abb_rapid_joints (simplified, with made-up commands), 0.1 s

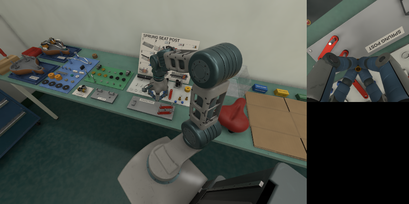R joints 96 -86 6 119 0 54 34, 358 -223 873, 1 0 -100, 71 -70 1, 7, tips 0 -13 156, 13 0 157, 0 13 157, -13 0 157. Torso joints 501. Camera -3 115 1465, 47 -39 -79, -64 -77 0
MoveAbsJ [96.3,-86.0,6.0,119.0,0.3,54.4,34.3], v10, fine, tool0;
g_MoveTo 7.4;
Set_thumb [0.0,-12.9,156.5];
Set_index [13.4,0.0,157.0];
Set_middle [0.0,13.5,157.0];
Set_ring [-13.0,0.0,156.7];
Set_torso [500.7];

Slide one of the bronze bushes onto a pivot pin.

MoveAbsJ [98.4,-91.6,-0.8,127.1,-0.3,53.7,37.0], v400, fine, tool0;
g_MoveTo 0.0;
Set_thumb [0.0,-3.1,150.9];
Set_index [-3.7,0.0,147.8];
Set_middle [0.0,-4.4,146.3];
Set_ring [3.8,0.0,146.8];
